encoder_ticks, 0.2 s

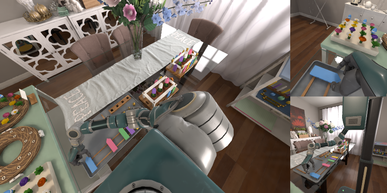R joints 30 -4 -60 66 65 -69 -35, 334 235 51, -43 1 -90, 2 100 0, 22, tips 15 21 124, 15 73 126, 6 44 74, -10 40 66, -22 39 59. Torso joints 811. Base. Head -46 60. Camera 99 -49 755, 34 -36 -87, -72 -69 0
2387,2007,1368,2803,2792,1266,1648,22,15,21,124,15,73,126,6,44,74,-10,40,66,-22,39,59,811,0,0,2048,1525,2733

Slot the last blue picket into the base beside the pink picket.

2409,2001,1320,2745,2835,1309,1622,23,15,21,124,15,73,126,6,44,74,-10,40,66,-21,40,58,810,0,0,2048,1525,2733
